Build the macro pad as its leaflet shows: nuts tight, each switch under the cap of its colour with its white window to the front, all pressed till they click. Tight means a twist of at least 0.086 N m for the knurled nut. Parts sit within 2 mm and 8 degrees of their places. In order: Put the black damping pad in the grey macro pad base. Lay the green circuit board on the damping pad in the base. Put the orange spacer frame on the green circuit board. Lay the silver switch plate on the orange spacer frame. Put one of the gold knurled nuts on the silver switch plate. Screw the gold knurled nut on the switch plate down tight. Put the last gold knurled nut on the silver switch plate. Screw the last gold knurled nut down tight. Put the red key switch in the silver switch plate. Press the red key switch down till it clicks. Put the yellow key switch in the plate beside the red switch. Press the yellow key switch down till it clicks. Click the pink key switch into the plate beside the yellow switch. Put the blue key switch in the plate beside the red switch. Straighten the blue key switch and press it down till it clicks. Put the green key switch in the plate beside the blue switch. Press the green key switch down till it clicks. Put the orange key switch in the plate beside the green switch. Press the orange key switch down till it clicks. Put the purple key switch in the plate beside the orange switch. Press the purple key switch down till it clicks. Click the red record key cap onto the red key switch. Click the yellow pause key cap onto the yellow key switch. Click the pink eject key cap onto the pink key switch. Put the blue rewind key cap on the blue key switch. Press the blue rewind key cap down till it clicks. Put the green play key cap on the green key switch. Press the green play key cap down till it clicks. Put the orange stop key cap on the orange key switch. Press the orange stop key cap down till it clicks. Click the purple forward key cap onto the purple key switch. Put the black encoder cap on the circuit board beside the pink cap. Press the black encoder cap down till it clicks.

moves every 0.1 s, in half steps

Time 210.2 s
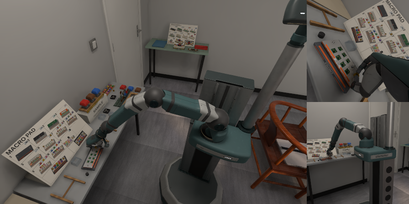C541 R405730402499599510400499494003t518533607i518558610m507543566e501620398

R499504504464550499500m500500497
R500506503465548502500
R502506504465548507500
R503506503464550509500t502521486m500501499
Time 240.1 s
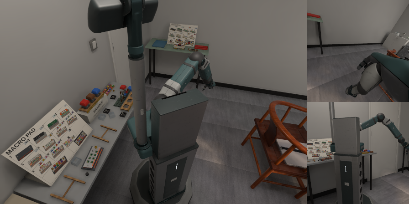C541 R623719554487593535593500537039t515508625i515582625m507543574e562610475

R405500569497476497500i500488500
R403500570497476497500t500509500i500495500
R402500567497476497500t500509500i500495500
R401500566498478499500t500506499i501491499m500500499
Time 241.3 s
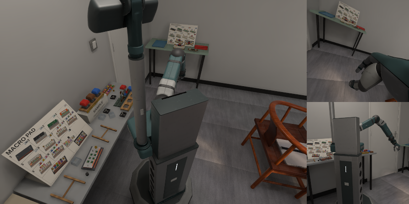C541 R561719588478596519563499578017t515524624i515569625m507543575e536611491

R385500532498476496500
R385500529498476496500
R383500525498476496500
R384500520498478499500
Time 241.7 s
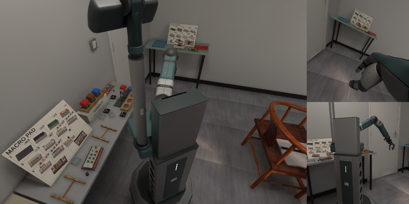C541 R540719593478596515551499586017t515524624i515569625m507543575e526612494

R382500516498478499500
R382500511500478497500
R381500508498476496500
R381500505498476496500
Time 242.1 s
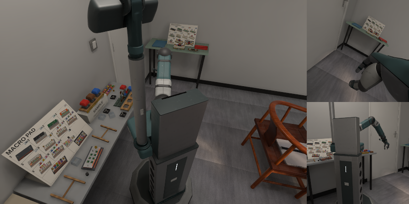C541 R514719596478597509534499594017t515524624i515569625m507543575e516612496

R382500501500476497500
R382498495500478497500
R380498491500478497500
R380500488500478497500
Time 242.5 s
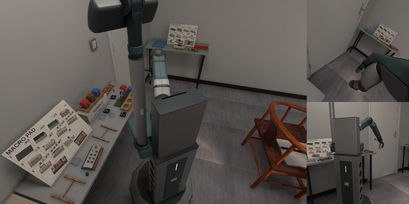C541 R490719595479598505518499598017t515524624i515569625m507543575e505613496

R382500485498476496500
R383498481498476496500
R383500475500478497500
R385500472500478497500
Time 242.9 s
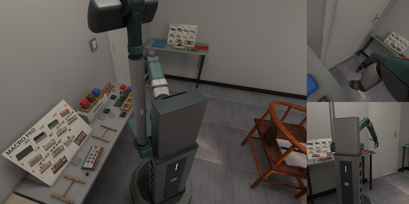C541 R469719592482598501503499600017t515524624i515569625m507543575e495614494

R385500469500478497500
R386500465500476497500
R388500459500476497500
R390500457500478497500
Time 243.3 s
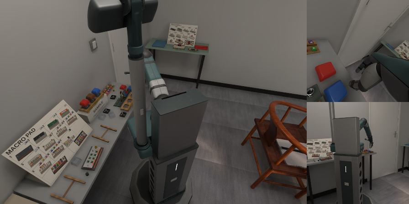C541 R443719584484599498484499599017t515524624i515569625m507543575e485614492

R389500454500478497500
R391500453500476497500
R392500451500478497500
R398500454501478498500
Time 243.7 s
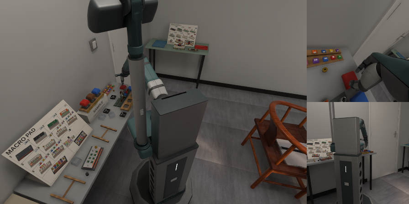C541 R424720576487599496470500595017t515524624i515569625m507543575e475616488

R408498460501480498500
R430500468501486498500
R453500479500492500500
R476500488500496500500
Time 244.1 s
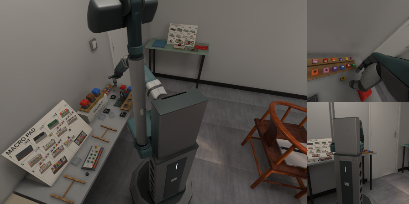C541 R408720568489599495459500591017t515524624i515569625m507543575e469618485

hold
hold
hold
hold
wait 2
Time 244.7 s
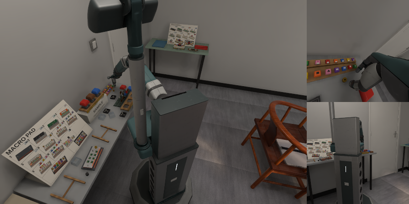C541 R406720567489599495458500591017t515524624i515569625m507543575e468618485

R494518498
R488540495499502502500
R485554493497502503500
R486554491
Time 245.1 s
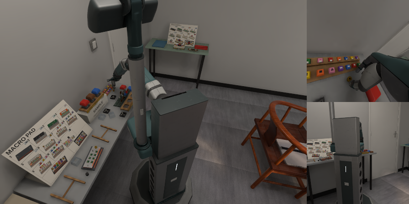C541 R404728566488599494459501591017t515524624i515569625m507543575e466623486

R492546494
R497536497
R499518502
hold
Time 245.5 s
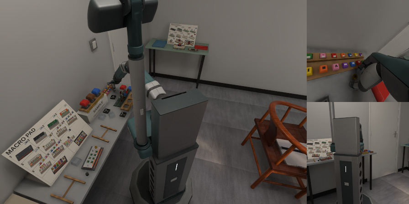C541 R403734566488599494458500591017t515524624i515569625m507543575e465628487

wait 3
Rt500505500i500495500
hold
Rt500505500i500495500
Rt499504500i500495500
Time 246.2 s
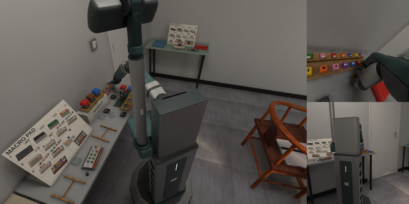C541 R403734566488599494458500591010t516529624i515565625m507543575e465628487

Rt499504500i500495500
Rt500504500i501495500
Rt500504500i501494500
Rt500501500i500498500
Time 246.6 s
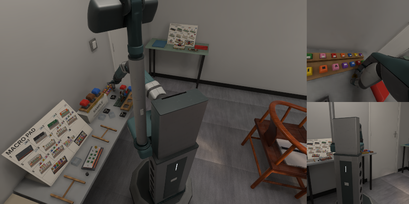C541 R403734566488599494458500591005t515532625i516561626m507543575e465628487

Rt501505498i501495498m500500498
Rt501508497i501492497m500500497
R501494498
R500480500t500508498i501492498m500500497
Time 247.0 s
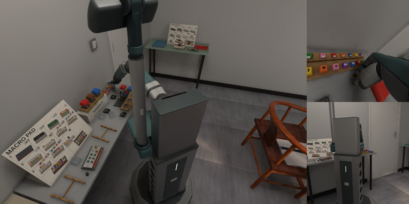C541 R403734566488599494458500591003t515533624i516559625m507544572e465628487

R500460500m500500497
R500446500m500500497
R500442500m500500497
R500452500
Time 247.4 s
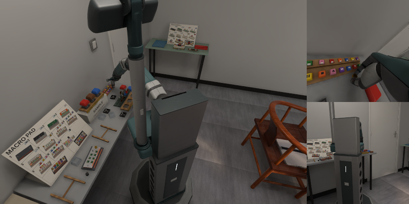C541 R403725566487599494458500591003t515533624i516559626m507544569e466621485

R500468500m500500497
hold
Rm500500497
R500500500
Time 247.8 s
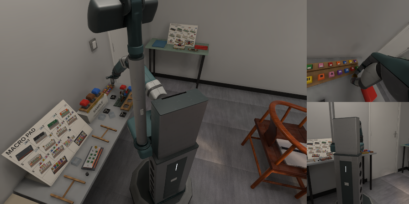C541 R403720566487599494458500591003t515533624i516559626m507544565e467619484

Rm500501497
hold
hold
R500478500
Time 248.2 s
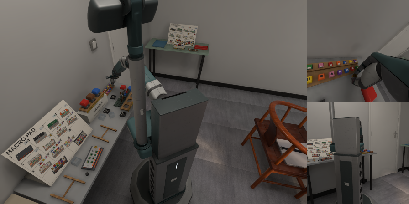C541 R403719566488599494458500591004t515533624i516559626m507545563e467619484

R500452500
R500424500
R500412500
R500404500
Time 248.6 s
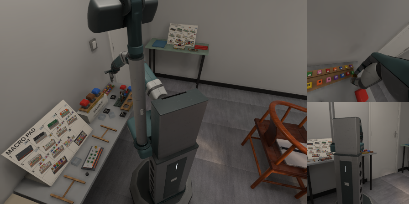C541 R403704566487599494458500591003t515533624i516559626m507545563e469611481

R501404498
R498404493
R490410484500498500500
R473440451500492500500
